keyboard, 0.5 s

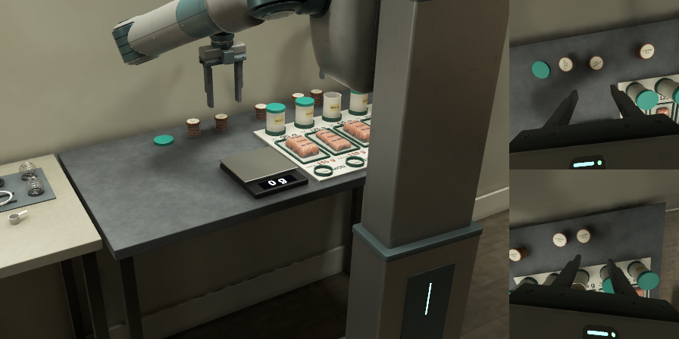R 252 639 1880, 0 100 -1, 98 0 19, 64. L -96 637 1645, 0 100 0, 88 0 48, 80. Base. Camera 761, -1 47 88, 100 1 0

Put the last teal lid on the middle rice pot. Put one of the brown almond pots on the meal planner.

R> a87 f23 w5 e5 L> a107 f28 s14
